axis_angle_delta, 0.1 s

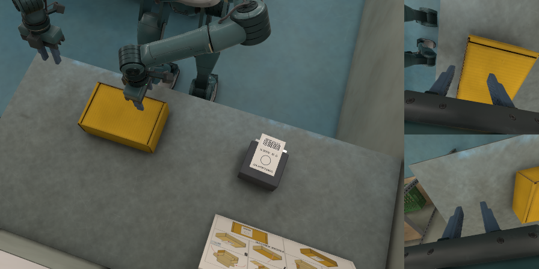R 430 -257 138, 24 -1 -97, 1 100 0, 33. L 462 61 122, 1 0 -100, 100 -1 1, 62. Base. Camera 838 361 1080, -31 -10 -95, -30 95 0

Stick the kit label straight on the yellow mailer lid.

right position: 0.1 0.0 0.0
left position: 0.0 0.2 1.1; rotation: 0.37 0.93 -0.03 0.2
base: 0.0 0.0 0.0
